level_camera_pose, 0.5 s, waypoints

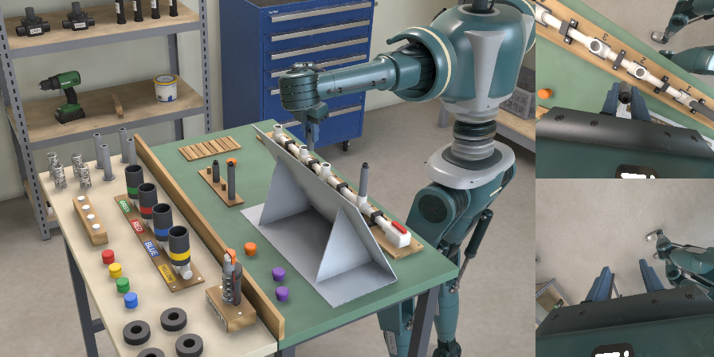R 649 847 2000, 1 100 -1, 46 -1 -89, 50. L 133 839 1612, 13 98 15, 71 1 -70, 20. Base. Camera 997, 0 52 85, 100 -1 0
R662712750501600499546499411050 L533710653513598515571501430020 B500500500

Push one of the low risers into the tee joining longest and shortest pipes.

L546718651517598510548501412001
